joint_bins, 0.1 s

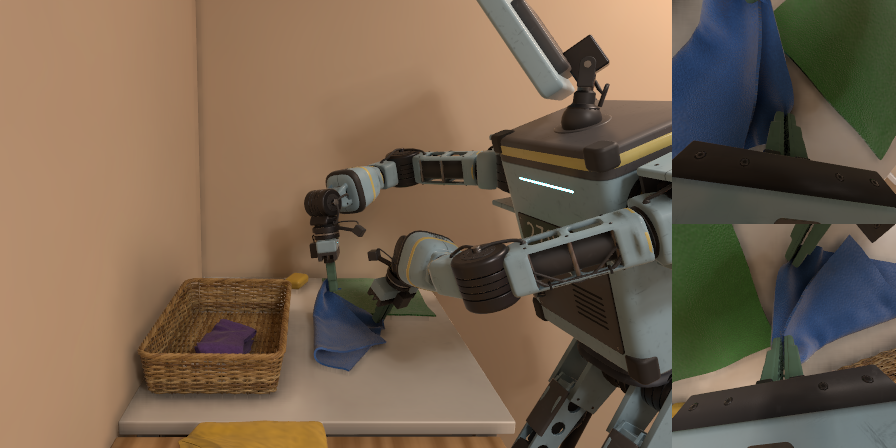R joints 103 62 -95 95 -83 78 -131, 471 -351 882, -12 17 -98, 30 94 13, 4. L joints 88 -16 -98 76 -127 58 32, 376 -267 829, 18 -44 -88, -92 -38 0, 3. Torso joints 449. Base. Camera 790 910 1337, -24 -94 -22, -97 24 3

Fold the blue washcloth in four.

138 131 123 132 130 129 142 0 137 136 132 140 137 136 120 0 128 128 128 128
